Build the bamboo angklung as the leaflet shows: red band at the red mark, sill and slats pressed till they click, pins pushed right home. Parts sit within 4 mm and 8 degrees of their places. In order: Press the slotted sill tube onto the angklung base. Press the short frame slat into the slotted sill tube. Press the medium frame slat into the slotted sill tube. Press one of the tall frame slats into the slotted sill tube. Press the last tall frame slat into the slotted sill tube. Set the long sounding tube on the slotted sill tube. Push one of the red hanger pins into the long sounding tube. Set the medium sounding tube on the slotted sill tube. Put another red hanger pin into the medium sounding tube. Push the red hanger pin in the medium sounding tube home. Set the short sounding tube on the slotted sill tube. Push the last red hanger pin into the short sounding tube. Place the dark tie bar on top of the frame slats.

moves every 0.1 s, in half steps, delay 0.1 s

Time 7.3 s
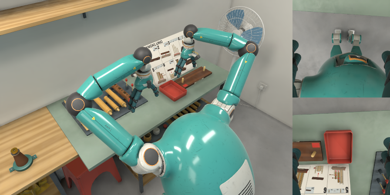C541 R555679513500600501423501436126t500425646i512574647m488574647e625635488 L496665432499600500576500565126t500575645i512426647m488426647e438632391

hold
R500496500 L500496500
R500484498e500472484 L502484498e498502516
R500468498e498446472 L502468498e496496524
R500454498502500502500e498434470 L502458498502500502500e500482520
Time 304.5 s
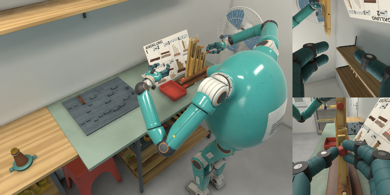C541 R611697595419507442441500581004t500488645i512510647m488510646e695648583 L520667507547501588412500547040t500529645i512472647m488472647e520707398

R496502496498500502500
R498502498498500504500
R498502500496500504500
hold
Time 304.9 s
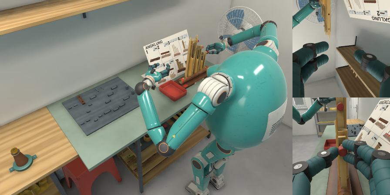C541 R610697594419504441441500581004t500488645i512510647m488510646e695649584 L520667507547501588412500547040t500529645i512472647m488472647e520707398

hold
hold
R500504500498500504500
R500506498496500506500
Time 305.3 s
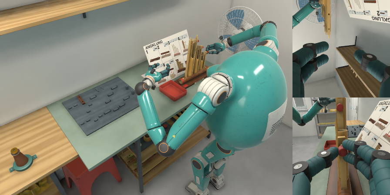C541 R610698594419501441441501581004t500488645i512510647m488510646e694650584 L520667507547501588412500547040t500529645i512472647m488472647e520707398

hold
R498500500
hold
R498500498
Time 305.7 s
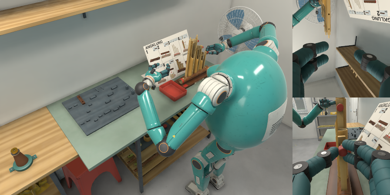C541 R610698594419499441441501581004t500488645i512510647m488510646e694651584 L520667507547501588412500547040t500529645i512472647m488472647e520707398

R496500498
R496500496
R494500496
R494500494
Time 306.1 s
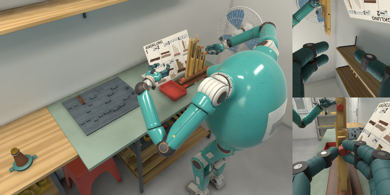C541 R609698594419500441441501581004t500488645i512510647m488510646e694651584 L520667507547501588412500547040t500529645i512472647m488472647e520707398

R492500494502500498500
R494500496
R496500498
R498500498
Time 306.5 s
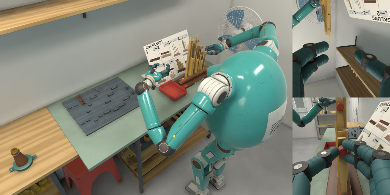C541 R608698593419501441441500581004t500488645i512510647m488510646e694650584 L520667507547501588412500547040t500529645i512472647m488472647e520707398

hold
hold
Rt500503499m500498499
Rt500501500i500499500m500499500
Rt500499500i500501500m500501500
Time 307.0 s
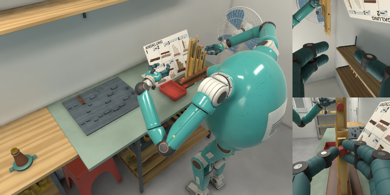C541 R608698593419501441441500581005t500488645i512510647m488510646e694650584 L520667507547501588412500547040t500529645i512472647m488472647e520707398

Rt500498500i500502500m500502500
Rt500496500i500504500m500503500
Rt500495500i500505500m500505500
Rt500494500i500509500m500508500
Rt500496500i500507500m500506500
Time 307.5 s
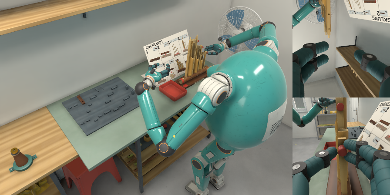C541 R608698593419501441441501581011t500484645i512513647m488513647e694650584 L520667507547501588412500547040t500529645i512472647m488472647e520707398

Ri500504500
hold
hold
hold
R514500510t500491501i500508500m500509500
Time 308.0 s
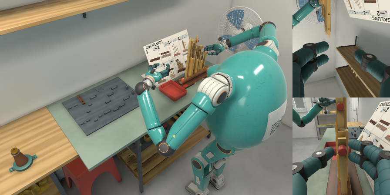C541 R608698593419501441441501581021t500480645i512519647m488519647e694650584 L520667507547501588412500547040t500529645i512472647m488472647e520707398

R526500522t500483501i500517500m500517500
R526502530500506500500t500479500i500521500m500521500
R518502534500512498500
R512500544500520496500
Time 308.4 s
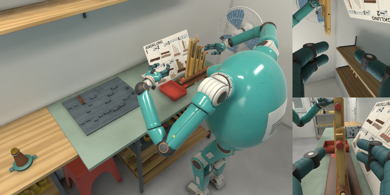C541 R612698598417501444444501583054t500464646i512535647m488535647e694651584 L520667507547501588412500547040t500529645i512472647m488472647e520707398

R504498554500526496500
R496494560500530496500
R488490566500534496500
R480486568500536494500
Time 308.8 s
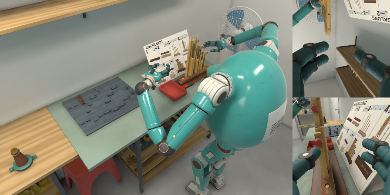C541 R612698610408504462462502592065t500458645i512540647m488541647e697650583 L520667507547501588412500547040t500529645i512472647m488472647e520707398

R474482568500536494500
R466478566502534492500
R460478562502534492500
R456478556500534492500
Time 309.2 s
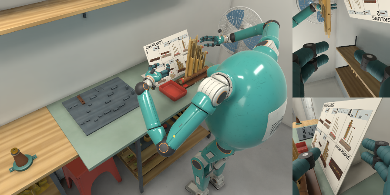C541 R605693628401510490490502600065t500458645i512541647m488541647e698646582 L520667507547501588412500547040t500529645i512472647m488472647e520707398

R454478550500532492500
R454480540500528492500
R458484528498522494500e488486504
R468490518498518496500
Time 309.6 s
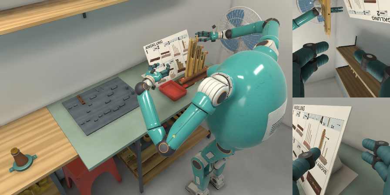C541 R596690636402515509509502600065t500458645i512541647m488541647e697644582 L520667507547501588412500547040t500529645i512472647m488472647e520707398

R476492512498512496500
R486498504498506498500
hold
hold
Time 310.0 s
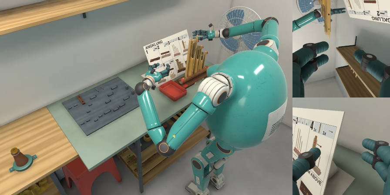C541 R591688639403517516517503599065t500458645i512541647m488541647e695643583 L520667507547501588412500547040t500529645i512472647m488472647e521707398

hold
B499503495
B497507487
B495512477
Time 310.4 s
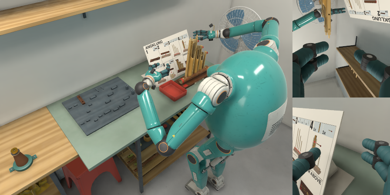C541 R593688639403517517518503598065t500458645i512541647m488541647e695643582 L520667508548501588412500548040t500529645i512472647m488472647e520707398

B494517467
B493522458
B491526451
B490529445
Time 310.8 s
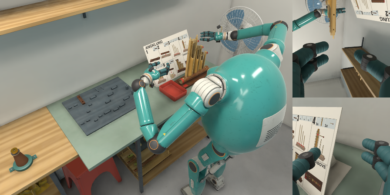C541 R607688633405517528528503596065t500458645i512541647m488541647e702643568 L520667511557501582418500557040t500529645i512472647m488472647e510707402

B489532440
B489534435
B488536432
B488537429
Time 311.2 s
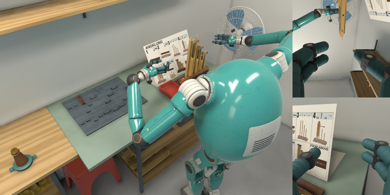C541 R631688619412517545546503589065t500458645i512541647m488541647e711643539 L522667516572501570430500572040t500529645i512472647m488472647e492707410

B488537429
B488537430
B489536432
B489534435
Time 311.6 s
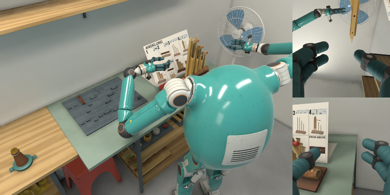C541 R653688599424517563564503577065t500458645i512541647m488541647e715643503 L525667521585501553447500585040t500529645i512472647m488472647e473707425

B490531440
B490528446
B491525453
B493521460
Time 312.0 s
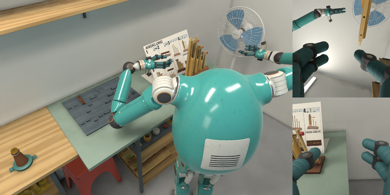C541 R668688579436517575577503564065t500458645i512541647m488541647e712643473 L528667525593501537463500593040t500529645i512472647m488472647e460707441

B494516469
B496511478
B498506487
hold
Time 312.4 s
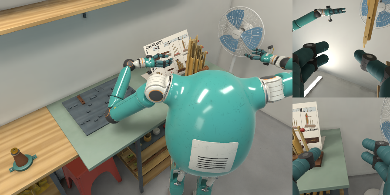C541 R674688568443517581582503557065t500458645i512541647m488541647e707643457 L530667527596501528472500596040t500529645i512472647m488472647e453707450

hold
hold
hold
hold
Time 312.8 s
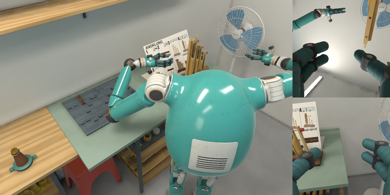C541 R675688568443517581582503557065t500458645i512541647m488541647e707643455 L530667527596501528472500596040t500529645i512472647m488472647e453707451

R492496512498506500500
R482494524494512500500
R468490534488516500500
R454488538484518500500
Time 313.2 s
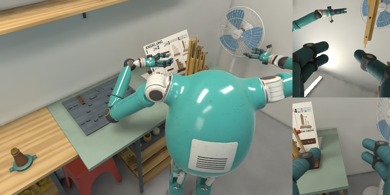C541 R672688572448520583585505552065t500458645i512541647m488541647e707643456 L530667527596501528472500596040t500529645i512472647m488472647e453707451

R430490534480516500500
R410496525474514502500
R400496515470508502500
R398498507470502502500
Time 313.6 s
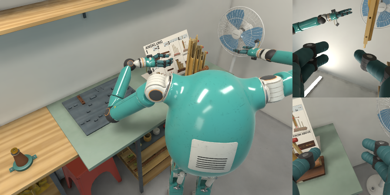C541 R656686578458533584591513540065t500458645i512541647m488541647e705642462 L530667527596501528472500596040t500529645i512472647m488472647e453707451

R396500503470496500500e458440558
R398504499470492498500e444424564
R422500500476492498500e438414554
R450498502484494498500e460452534
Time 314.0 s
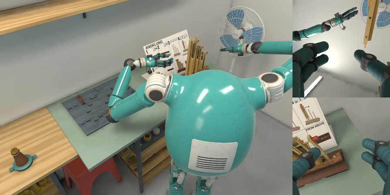C541 R634687579455551574589522539065t500458645i512541647m488541647e695629475 L530667527596501528472500596040t500529645i512472647m488472647e453707451

R460496502488492498500e482496520
R458502500486490498500
R450498506482488496500
R438502510478482492500
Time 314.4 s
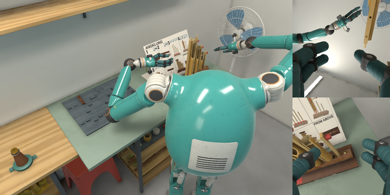C541 R625686579452559565587525542065t500458645i512541647m488541647e689625481 L531667527596501528472500596040t500529645i512472647m488472647e453707451

R438500516478478490500
R448500520478476488500
R462502522482478490500
R474502522488482490500
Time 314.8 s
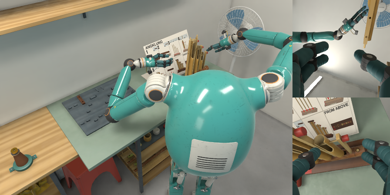C541 R611687583447573543580527553065t500458645i512541647m488541647e678632493 L530667527596501528472500596040t500529645i512472647m488472647e453707451

R484504520490486490500
R490502516492488492500
R494502510
hold
